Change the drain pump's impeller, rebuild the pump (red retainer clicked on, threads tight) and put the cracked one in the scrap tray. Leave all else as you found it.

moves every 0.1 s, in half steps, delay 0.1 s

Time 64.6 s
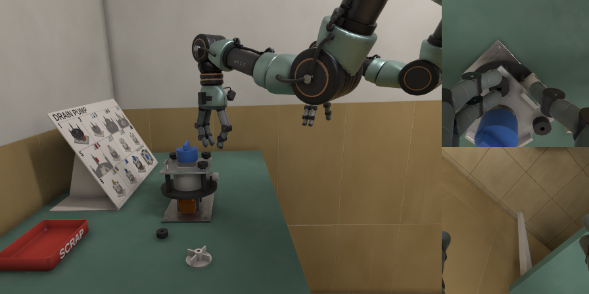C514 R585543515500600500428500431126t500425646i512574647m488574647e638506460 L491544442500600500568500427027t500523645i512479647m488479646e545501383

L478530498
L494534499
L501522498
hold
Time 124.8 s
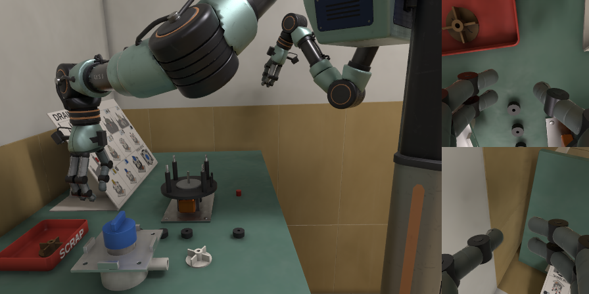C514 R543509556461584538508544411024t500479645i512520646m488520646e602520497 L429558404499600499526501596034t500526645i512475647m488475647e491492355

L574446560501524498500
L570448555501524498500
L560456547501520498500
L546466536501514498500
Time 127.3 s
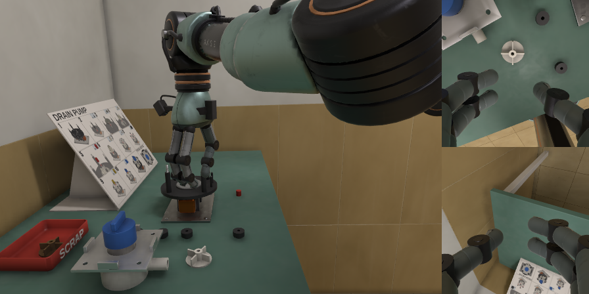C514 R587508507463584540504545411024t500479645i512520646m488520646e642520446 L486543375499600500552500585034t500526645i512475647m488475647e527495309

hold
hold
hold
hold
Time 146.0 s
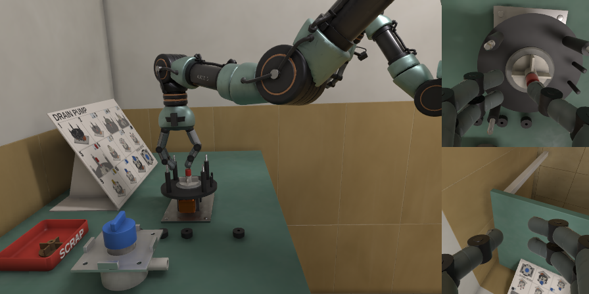C514 R586509508463584540504544410024t500479645i512520646m488520646e642520446 L470555432500600499600500497023t500521646i512481647m488481647e530502379

L506514499
L507520497
L504526498t500501501
L501528498
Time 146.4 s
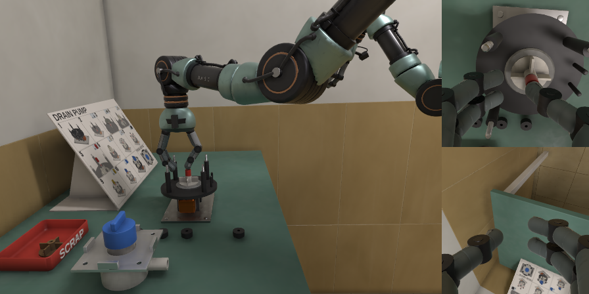C514 R587509508463584540504544410024t500479645i512520646m488520646e642520446 L471556433500600500600500497020t500518644i512481647m488481647e529502380

L501530498500500500500t500503502
L501528498
L502524497t500504503
L502518497t500505503
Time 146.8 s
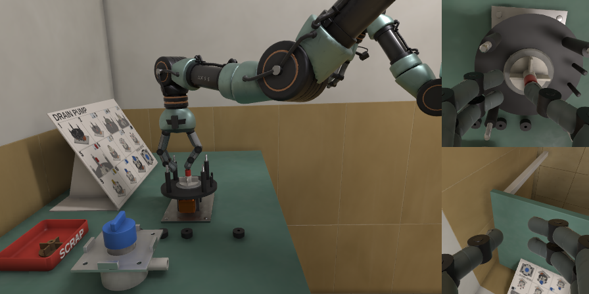C514 R587509508463584540504544410024t500479645i512520646m488520646e642520446 L471556433501600500600499497020t500517644i512481647m488481647e529501380

L502512497t500506504
L502508497
L502502497t500506503
L502498497
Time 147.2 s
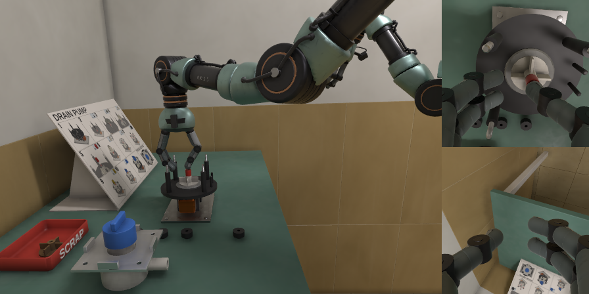C514 R586509508463584540504544410024t500479645i512520646m488520646e642520446 L470556433501600500600499497022t500520646i512481647m488481647e529502380

L501492498
L508488498
L518488497t500499499
L528496496t500497498
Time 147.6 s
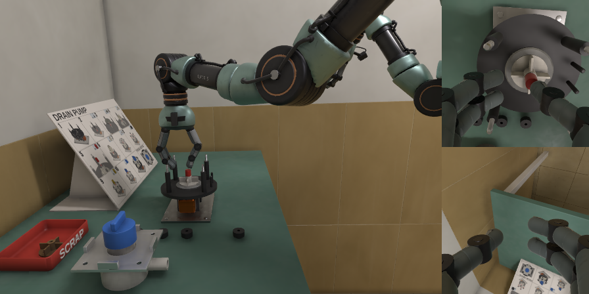C514 R586509508463584540504544410024t500479645i512520646m488520646e642520446 L471554433500600500600500497026t500524647i512481647m488481647e530502379

L530502497
L523510498t500498499
L513520498
L504522500
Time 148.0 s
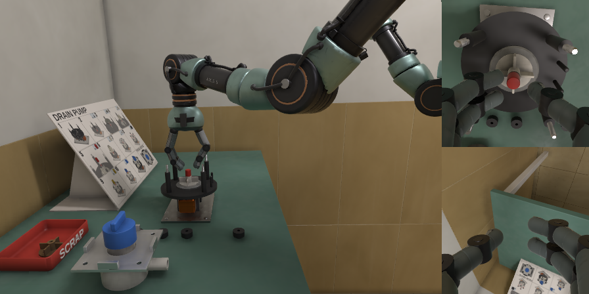C514 R586509508463584540504544410024t500479645i512520646m488520646e642520446 L476556432500600500600500497023t500521646i512481647m488481647e533506378

L501518498
L501510498
hold
L503500499
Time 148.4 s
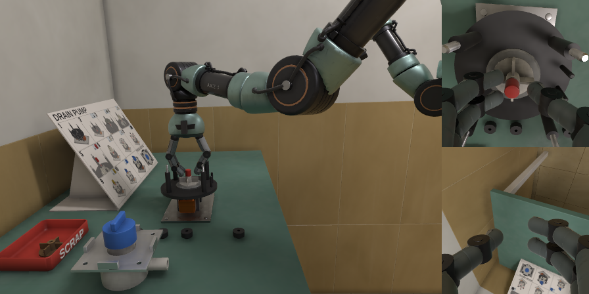C514 R586509508463584540504544410024t500479645i512520646m488520646e642520446 L476560432500600500600500497023t500521645i512481647m488481647e534506378

hold
hold
Lt500495500i500505500m500505500
hold
Lt500495500i500505500m500505500
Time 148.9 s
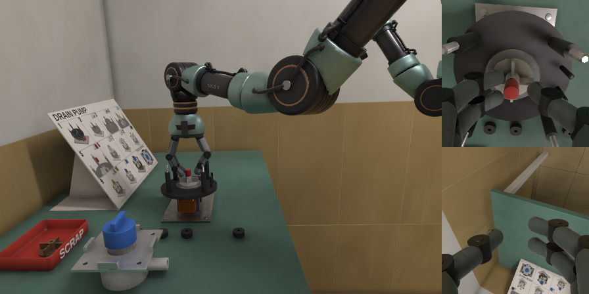C514 R586509508463584540504544410024t500479645i512520646m488520646e642520446 L476560432500600500600500497021t500520645i512481647m488481647e534506378

Lt500495500i500505500m500505500
Lt500495500i500505500m500505500
Lt500495500i500505500m500505500
Lt500495500i500505500m500506500
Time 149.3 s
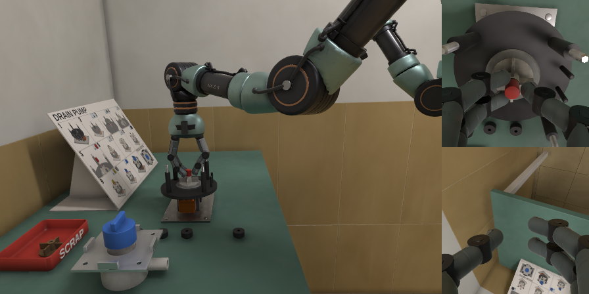C514 R586509508463584540504544410024t500479645i512520646m488520646e642520446 L476560432500600500600500497009t500513646i512488647m488487647e534506378

Lt500500499i500505500m500501500
Lt500497498i500502499m500503498
Lt500491496i500505497m500507496
Lt500487495i500507496m500510496
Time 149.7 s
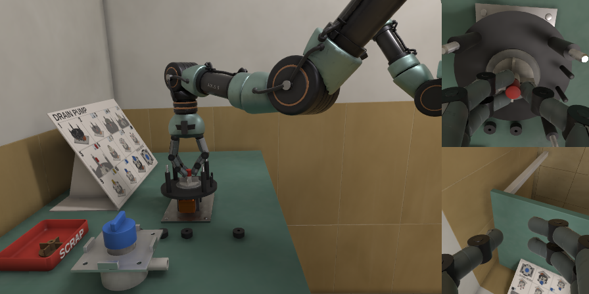C514 R586509508463584540504544410024t500479645i512520646m488520646e642520446 L476560432500600500600500497005t500512645i512491647m488489647e534506378

Lt500490496i500506497m500507497
L501496498
L501492498
L501488498
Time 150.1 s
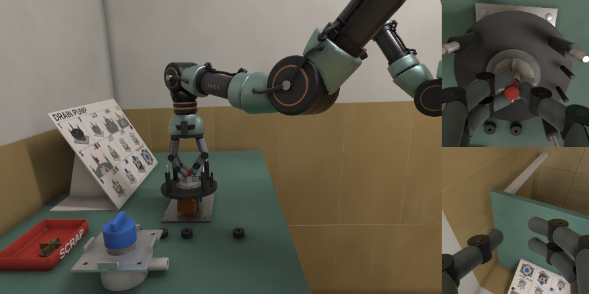C514 R586509508463584540504544410024t500479645i512520646m488520646e642520446 L476560432500600500600500497003t500510645i512491646m488490647e534506378

L503486499
L503488499
hold
Lt500491496m500508497
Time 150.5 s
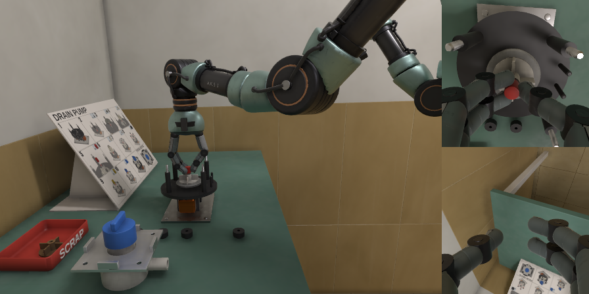C514 R586509508463584540504544410024t500479645i512520646m488520646e642520446 L476558432500600500600500497003t500510645i512491646m488490647e534506378

Lt500490496i500507497m500509497
Lt500488495i500508497m500510496
L503500499i500509496
L503504499
L501506498
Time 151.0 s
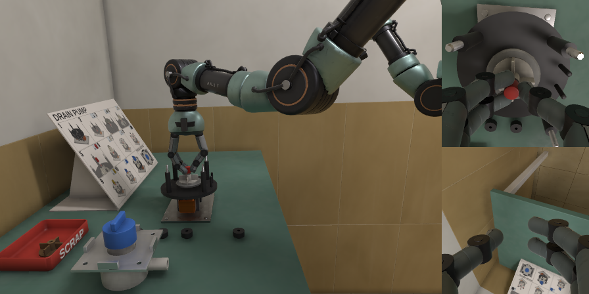C514 R586509508463584540504544410024t500479645i512520646m488520646e642520446 L476558432500600500600500497002t500510645i512491646m488490647e534506378

L502506497
L504504498
hold
L503498499
